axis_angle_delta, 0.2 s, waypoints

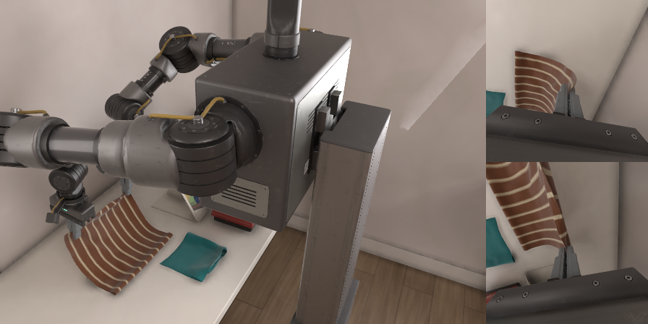R 562 -89 155, 14 0 -99, 99 0 14, 3. L 561 133 155, 14 0 -99, 99 0 14, 2. Base. Camera -228 745 977, 36 -76 -54, -90 -44 2

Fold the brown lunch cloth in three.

right position: 3.5 0.1 -2.9; rotation: 0.00 -1.00 0.01 3.5; gripper: 0.0
left position: 3.6 0.1 -2.9; rotation: -0.05 -1.00 0.01 3.4; gripper: 0.0
base: 0.0 0.0 0.0
